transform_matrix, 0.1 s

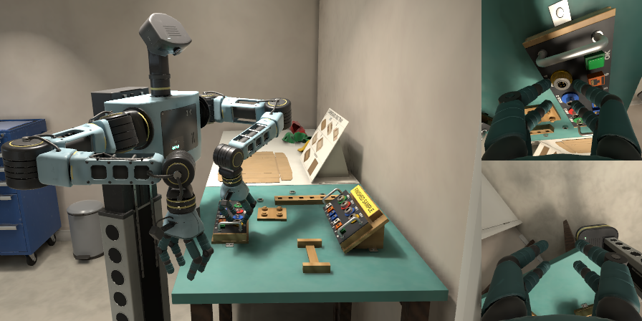R 364 -390 112, 0 0 -100, -99 11 0, 38, tips 18 -27 131, 19 27 131, -19 26 131, -19 -26 131. L 295 25 59, -3 32 -95, -100 -9 0, 30, tips 18 23 131, 19 -23 131, -19 -23 131, -19 23 131. Base. Camera 819 -1060 561, -41 87 -26, 91 42 -3
right matrix: -0.109 -0.994 0.001 0.364 -0.994 0.109 0.000 -0.390 0.000 -0.001 -1.000 0.112; gripper: 0.038; thumb: 0.018 -0.027 0.131; index: 0.019 0.027 0.131; middle: -0.019 0.026 0.131; ring: -0.019 -0.026 0.131
left matrix: 0.087 -0.996 -0.029 0.295 -0.942 -0.091 0.323 0.025 -0.324 -0.001 -0.946 0.059; gripper: 0.030; thumb: 0.018 0.023 0.131; index: 0.019 -0.023 0.131; middle: -0.019 -0.023 0.131; ring: -0.019 0.023 0.131
base: 0.000 0.000 0.000

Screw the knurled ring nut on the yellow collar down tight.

right matrix: -0.109 -0.994 0.000 0.364 -0.994 0.109 0.000 -0.390 0.000 0.000 -1.000 0.111; index: 0.019 0.028 0.131; middle: -0.019 0.027 0.131
left matrix: 0.623 -0.752 -0.214 0.286 -0.711 -0.659 0.245 0.022 -0.325 -0.001 -0.946 0.059; thumb: 0.019 0.023 0.131; index: 0.019 -0.024 0.131; middle: -0.019 -0.022 0.131; ring: -0.019 0.022 0.131
